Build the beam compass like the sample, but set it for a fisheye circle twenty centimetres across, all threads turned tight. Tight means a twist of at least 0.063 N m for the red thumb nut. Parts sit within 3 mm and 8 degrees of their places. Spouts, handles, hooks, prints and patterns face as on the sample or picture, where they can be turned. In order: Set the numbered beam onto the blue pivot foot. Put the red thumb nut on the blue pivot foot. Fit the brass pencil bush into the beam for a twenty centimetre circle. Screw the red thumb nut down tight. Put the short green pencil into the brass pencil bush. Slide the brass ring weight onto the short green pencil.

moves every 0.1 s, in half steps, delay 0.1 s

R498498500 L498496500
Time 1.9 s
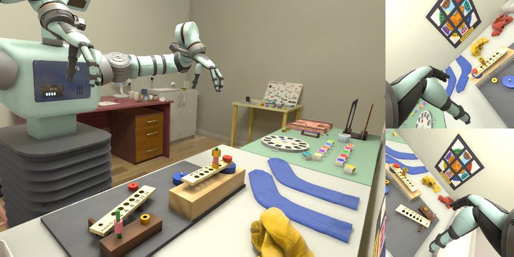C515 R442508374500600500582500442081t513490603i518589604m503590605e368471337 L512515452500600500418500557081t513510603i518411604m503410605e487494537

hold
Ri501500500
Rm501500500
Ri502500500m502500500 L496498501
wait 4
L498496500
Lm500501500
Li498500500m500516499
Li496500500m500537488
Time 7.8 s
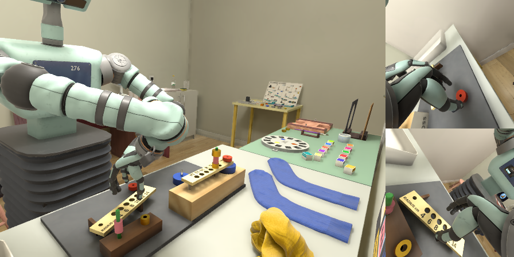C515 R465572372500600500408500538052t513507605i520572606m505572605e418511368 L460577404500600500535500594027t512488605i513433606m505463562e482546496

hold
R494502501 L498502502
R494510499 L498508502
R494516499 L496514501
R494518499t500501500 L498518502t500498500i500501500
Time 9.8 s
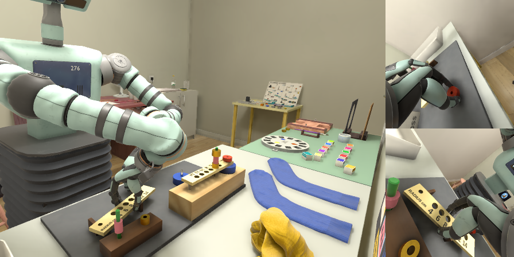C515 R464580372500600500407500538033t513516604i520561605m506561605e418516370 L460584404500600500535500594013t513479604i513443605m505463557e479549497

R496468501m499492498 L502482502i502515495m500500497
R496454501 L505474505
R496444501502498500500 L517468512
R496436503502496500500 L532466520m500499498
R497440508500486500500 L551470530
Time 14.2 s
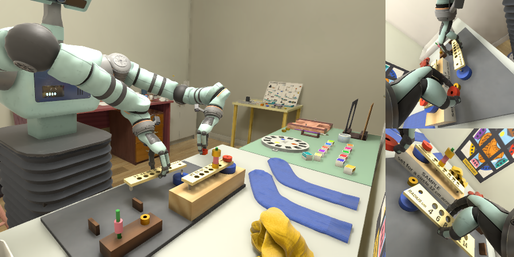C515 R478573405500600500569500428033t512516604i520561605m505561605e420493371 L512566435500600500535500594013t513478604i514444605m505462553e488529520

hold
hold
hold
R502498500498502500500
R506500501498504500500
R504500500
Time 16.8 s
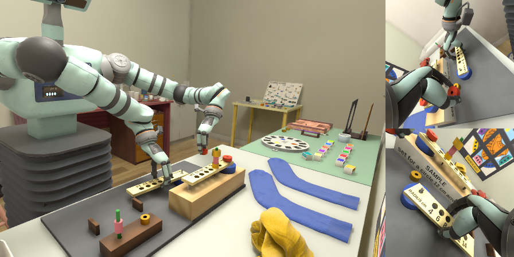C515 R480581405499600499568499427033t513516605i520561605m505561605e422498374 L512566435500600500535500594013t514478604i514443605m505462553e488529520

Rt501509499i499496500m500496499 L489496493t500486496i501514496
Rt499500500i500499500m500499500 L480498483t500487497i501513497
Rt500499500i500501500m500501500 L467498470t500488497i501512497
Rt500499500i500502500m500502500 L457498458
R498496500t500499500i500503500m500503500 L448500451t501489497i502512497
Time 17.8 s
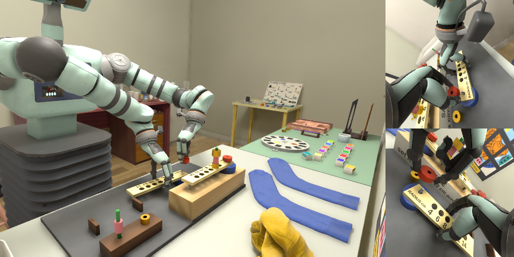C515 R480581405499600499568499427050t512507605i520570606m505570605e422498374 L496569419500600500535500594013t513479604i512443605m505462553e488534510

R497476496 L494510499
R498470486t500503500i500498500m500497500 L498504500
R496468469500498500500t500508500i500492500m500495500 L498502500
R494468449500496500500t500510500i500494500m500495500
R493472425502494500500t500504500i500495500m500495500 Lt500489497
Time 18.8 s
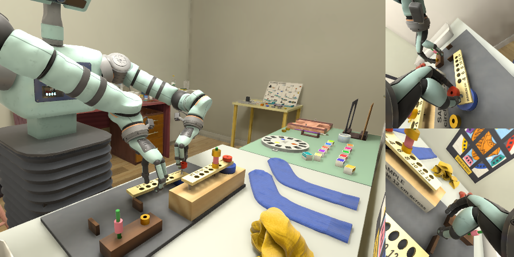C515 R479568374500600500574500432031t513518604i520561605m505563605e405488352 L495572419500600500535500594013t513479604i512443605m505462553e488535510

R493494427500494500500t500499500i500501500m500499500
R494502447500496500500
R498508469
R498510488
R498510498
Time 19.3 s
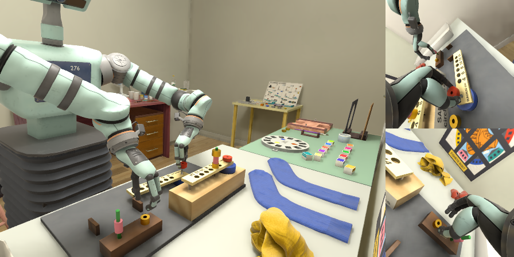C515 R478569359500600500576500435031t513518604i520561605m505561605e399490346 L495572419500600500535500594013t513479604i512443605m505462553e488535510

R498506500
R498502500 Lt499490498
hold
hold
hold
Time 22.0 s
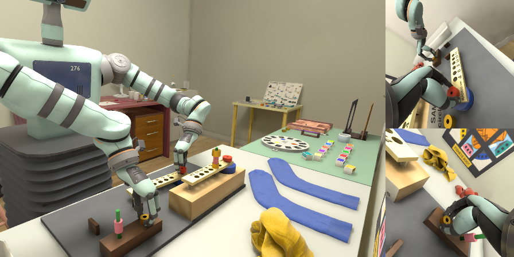C515 R478578359500600500576500435016t513525604i520553606m505553605e401496347 L494576419500600500535500594014t512479604i512444605m505462553e486539510

R496498501t500505499i499497499m500497499
Rt500509497i499494498m500495498
Rm500495498
Rt500509497i499493498m500494498
Lt500492498i502508498
R498492500 Lt500497500i501503500
R498486500 Lt500501500i500499500
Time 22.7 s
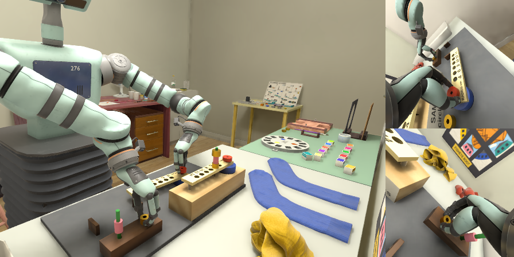C515 R478578359500600500576500435013t513526604i520552605m506552605e401496347 L495576419500600500535500594014t512480604i513443605m505462553e486539510

R498474502t501509498 L496496501t500501500i499499500
R497466506 Lt500502500i499498500
R496464518502500498500 Lt500502500i500498500
R494466532504500497500 L498496500t500505500i500494500m500500501
R494474552507500493500 L498490500m500501505
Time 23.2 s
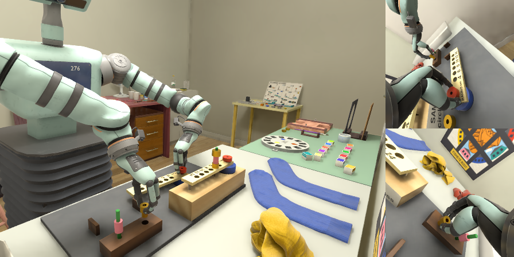C515 R477571362501600501576500435013t512525604i520551605m506551605e400491347 L494576419500600500535500594019t512483604i512440605m505462553e486538510

R493482574509500491500 L500482502m500502506
R493490590509500489500 L501480504m500501506
R492494598512500487500 L505482509m500500505
R492496598512500487500 L508488513t501500500
R490500594511498489500 L510496515
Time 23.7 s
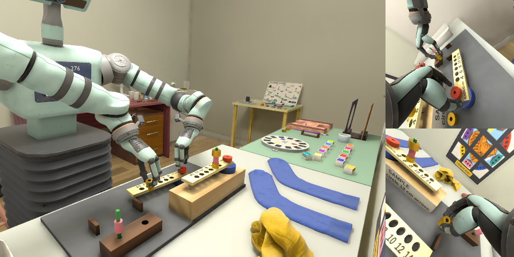C515 R476568387512599511576498435013t512525604i520551605m506551605e405491351 L496573421500600500535500594024t512486604i512436605m505463561e487536511

R491506575511498491500t502510497i499495499m499495498 L509504511m500500501
R493510554507500493500 L501510506
R496512530504500497500 L491506511m500500501
R497514512 L488506519i501500500
R498512504 L493506523
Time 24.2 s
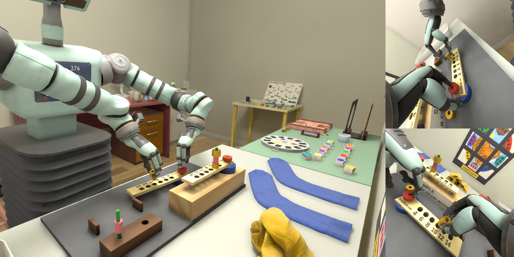C515 R475572400517597517576498435013t513526604i520551606m505551605e409495355 L496574424500600499535501594025t513486604i512433605m505463562e486537515

R500508500 L499506526
L507504521i501504500
R498498500 L515504512
L518504500i501504500
L517504490i501504500
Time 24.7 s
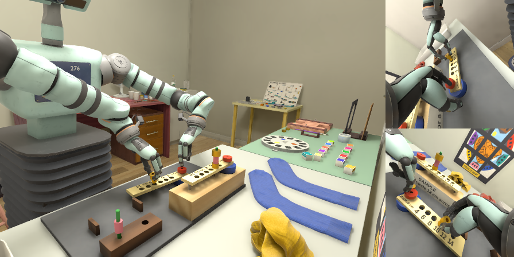C515 R475573400517597517576498436013t513526604i520551606m505551605e410496356 L499574427499600499535501594024t513486604i513435605m505463562e486536517

L511504479i500502500
L505504474
L497504477i499498501
L488504480i499495501
L481504492i499494501
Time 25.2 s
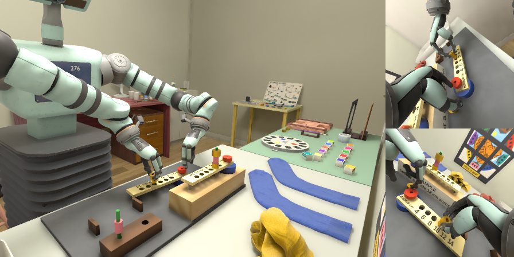C515 R476573400517597517576498436013t513526604i520551606m505551605e410496356 L500574422500600499535501594021t513486604i513440605m505463562e487536512

L477504503i499494501
L478504513i499495501
L481504522i500496501
L491506525
L499506524
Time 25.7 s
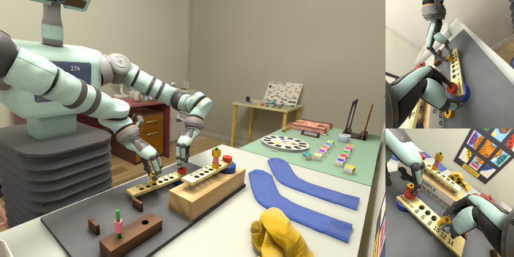C515 R475573400517597517576498436013t513526604i520551606m505551605e410496355 L496574425500600499535501594026t513486604i512432606m505463562e486536516

L508506519i501502500
L515504512i502504500
L518504498i501506500
L518506486i500506499
L513506479
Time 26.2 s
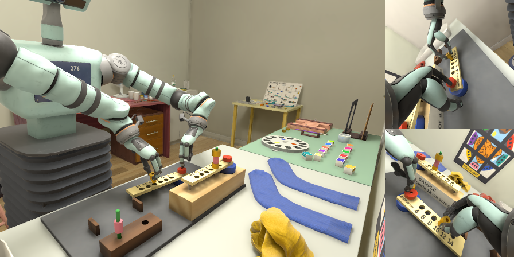C515 R475573400517597517576498436013t513526604i520551606m505551605e410496356 L500574426499600499535501594024t513486604i514436605m505463562e487536516

L505504476
L497504477i499500500
L488504482i499498501
L481504492i498496501
L478504501
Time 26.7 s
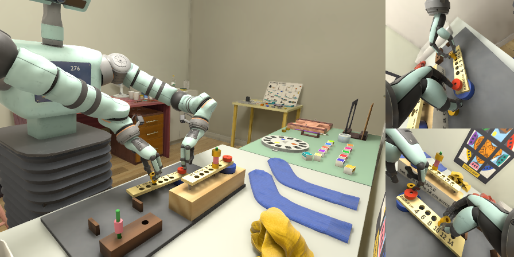C515 R476573400517597517576498436013t513526604i520551606m505551605e410496356 L499574422500600499535501594022t513486604i513440605m505463562e487536512

L480504514i499494501
L483504522i500495501
L491504525
L499504526
L508504519
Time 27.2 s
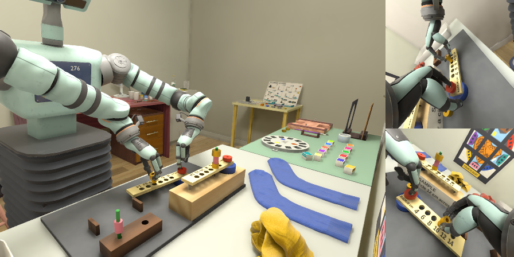C515 R475573400517597517576498436013t513526604i520551606m505551605e410496355 L496574427500600499535501594026t513486604i511431606m505463562e486536518

L515504510i502503500
L518504498i501505500
L518504486
L511504477i500504500
L503504474
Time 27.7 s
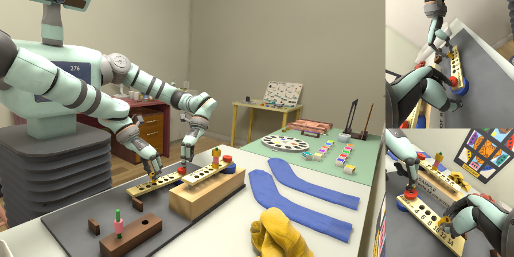C515 R475573400517597517576498436013t513526604i520551606m505551605e410496356 L500574425499600499535501594023t513486604i513437605m505463562e487536515

L495504477
L490504483i499498500
L491504491i499496501
Li499494501
Ri499494497 Li499493501
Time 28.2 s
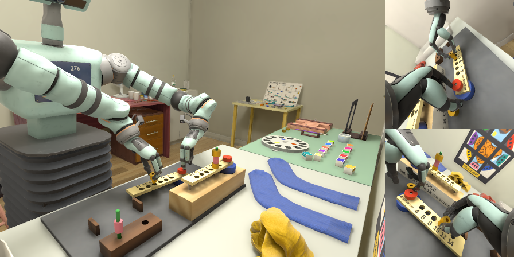C515 R475573400517597517576498436013t513526604i520551606m505551605e410496356 L499574422500600499535501594021t513486604i513441605m505463562e487536511

Li499492501
Li499491501
Rt500508498i499495498m500496498 Li498490501
R498498498t500506499i499496499m500497499 Li498489501
Li498489500
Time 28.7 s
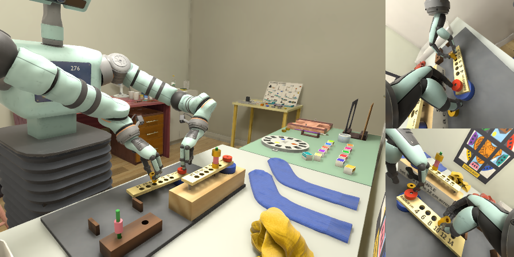C515 R475573400517597517576498436014t513525604i520551605m505551605e410496355 L499574422500600499535501594022t513486604i513439605m505463562e487536511

Li498488500
R498498498
Li498490500
hold
hold
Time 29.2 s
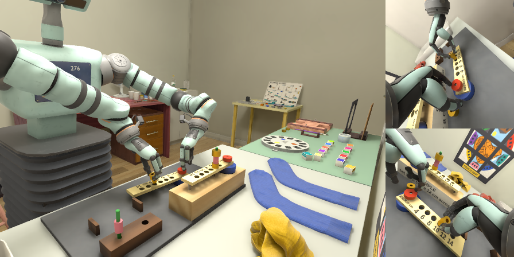C515 R475573400517597517576498436014t512525605i520551605m505551605e410496355 L499574422500600499535501594024t513486604i512435605m505463562e487536511

hold
hold
hold
R502500498500500502500
R506502499499500506500 Li501503500
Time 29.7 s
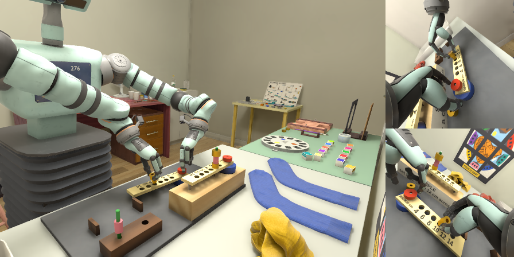C515 R476574400516597517576499435014t512525605i520551605m505551605e410496356 L499575421499600500535500594028t513486604i511428605m505463562e487536511

R502502500 L496496500i502507500
R496500500500500502500 Li502507500
R494500499 Li501505500
R494498497t502508498 Li501505500
R494498497 Li501506500
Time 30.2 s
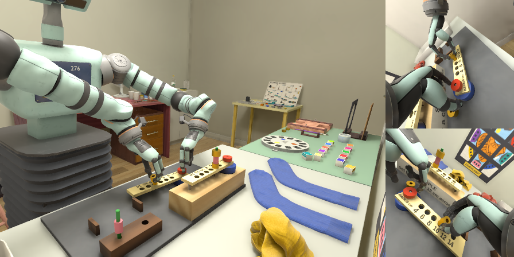C515 R476574399513598516576500436014t512525605i520551605m505551605e410497356 L499575421500600500535500594025t513486604i512432605m505463562e487536511

R494498497
R498500500493500505500 Li501506500
R501500504489500511500 Li501506500
R503500506486500516500
R505498507484500518500 Li501506499
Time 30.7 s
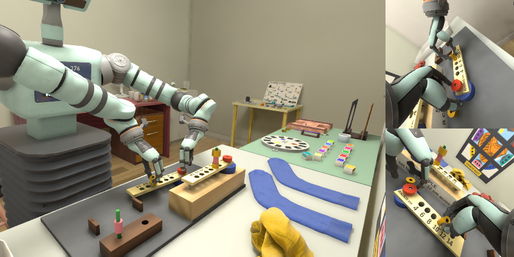C515 R476575399506599509577502436014t513525604i520551605m505551605e413495360 L499575421500600500535500594025t513486604i512433606m505463562e487536511

R505500509484500516500 Li501507499
R503504506486500512500
R502506502491500507500
R500508502
Li501506500
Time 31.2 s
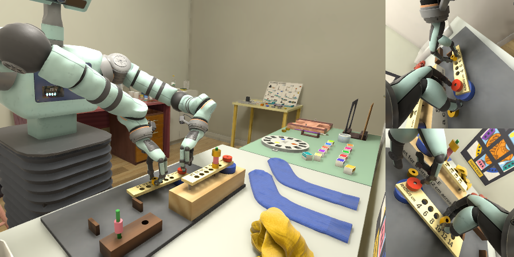C515 R477577400496600499576503435014t513525604i520551605m505551605e418494368 L499575421500600500535501594024t513486604i512436605m505463562e487536511

R496500500
Rt500507498i500497499
hold
hold
hold
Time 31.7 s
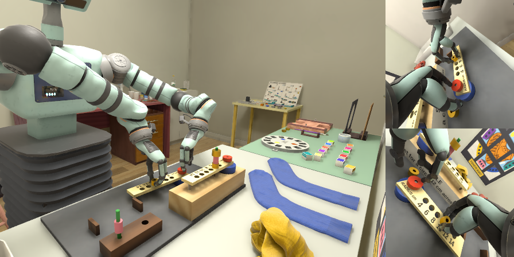C515 R477578400496600499576503435014t513525604i520551605m505551605e418494368 L499575421500600499535501594023t513486604i512436605m505463562e487536511

hold
R498496502 Li502504499
hold
hold
Li501503500
hold
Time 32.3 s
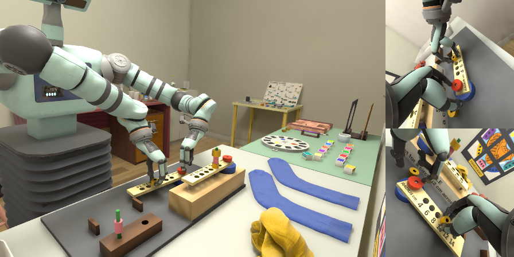C515 R477578400496600499576503435014t513525604i520551605m505551605e418494368 L499575421500600499534501594023t513486604i513436605m505463562e487536511

L496498503
R498502500t500508498i499496499 L489500505
R498508500 L481500508
R498510500 L480500516
R496512500t501510497i499496499m500496498 L485500524
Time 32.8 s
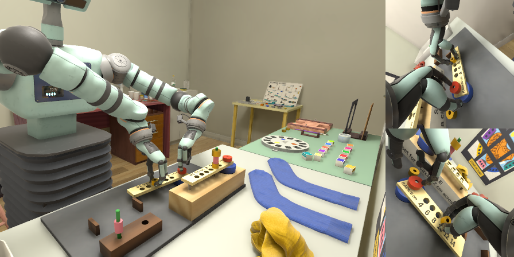C515 R477578400497600499576502435013t512525604i520550605m505551605e419495368 L496575423500600499535501594025t513486604i513432605m505463562e487536513

R496514500 L495502528i501508500
L503502527i500512499
Rm500496499 L511500522i500516499
Ri499495499 L521500513i498518498
L528502501i497517498
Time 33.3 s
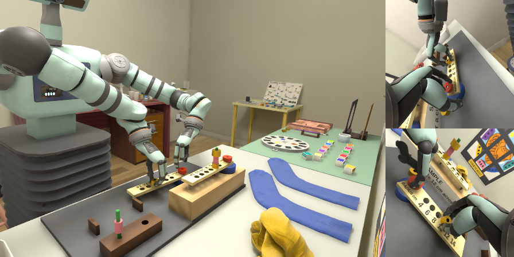C515 R477578401497600499576501435013t512525604i520551605m505551605e419495368 L497575428500600499535501594022t513486604i515439605m505463562e486536518

L524502487i498504499
L513498479i499495501
L505496476i499492501
L497496475i499490501
L489496476i499487502
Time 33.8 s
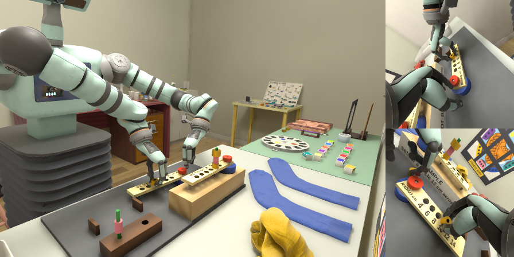C515 R477578400497600499576502435013t512524604i519549605m505551605e418495368 L501575424500600500535500594019t513486604i513445604m506463562e487536513

L480498483i500485502
L470500494i500485501e494512499
L475498509i501492500
L482498518
L489498521i501500500
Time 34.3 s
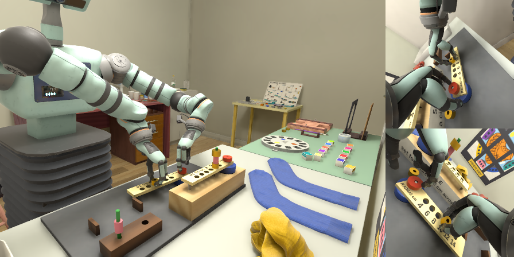C515 R477578400497600499576502435013t512524604i520549605m505550605e418495368 L496575424500600500535500594028t513486604i512428605m505463562e486537514

L495498522i501503500
L498492516i501506500
L500486504i501509500
L500488484i500506500
L498492468
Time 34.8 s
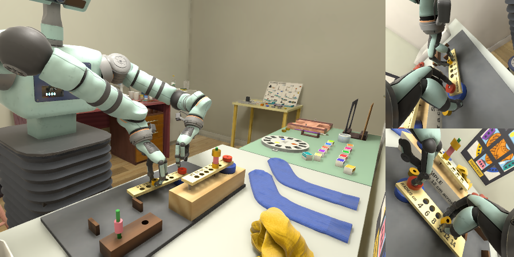C515 R477578400497600499576502435013t512524604i520549605m505550605e418495368 L496573426500600500535500594025t513486604i513433605m505463562e487536516

L497498461i499502500
L496502463
L497508477
L497514492t500498500i500502500
L498516500t500496500i500505500
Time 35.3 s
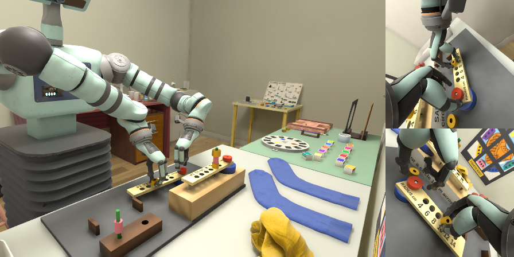C515 R477578400497600499576502435013t512524604i520549605m505550605e418495368 L495575418500600500535500594024t513486604i513435605m505463562e487538509

L500512500
L500506500t500496500i500505500
Lt500498500i501502500
Lt500494499i501506499m500500498
Lt500490498i501509498m500500497
hold
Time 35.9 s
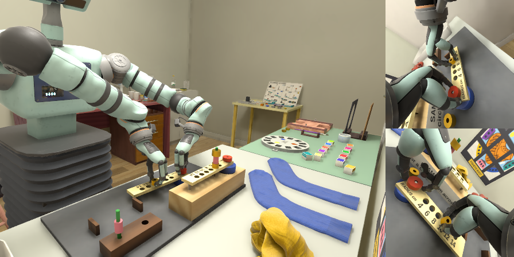C515 R477578400497600499576502435013t512524604i520549605m505550605e418495368 L495577419500600500535500594016t513481604i513442605m506463562e486539509

Lt501490498i501508498m500500497
Lt501490498i501508498m500500497
hold
Lm500500497
hold
L498498498
Lm500500498
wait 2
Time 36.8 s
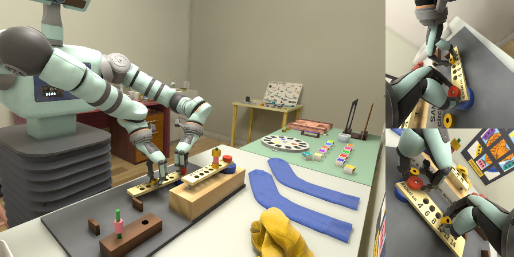C515 R477578400497600499576502435013t512524604i520549605m505550605e418495368 L495577419500600500535500594014t513480604i513444605m506463554e486539509

Lt501494499i501505499m500500502
Lt500504500i500496500m500500503
L498498498t500505500i500495500m500500504
Li499496500
Lt501502500m500500502
Lt502501500i499499500m500500502
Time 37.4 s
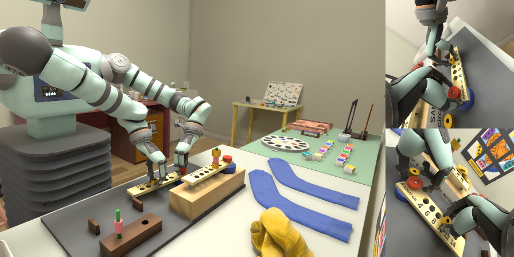C515 R477578400497600499576502435013t512524604i520549605m505550605e418495368 L495577418500600500535500594021t514485604i512439605m506463559e486539509

Lt502499500i499501500
Lt501494499i500505499
Lt500488498i501512498m500500501
Lt500484497i502515497
Lt497486497i502513497
hold
Lt496487498i503512497m500500501
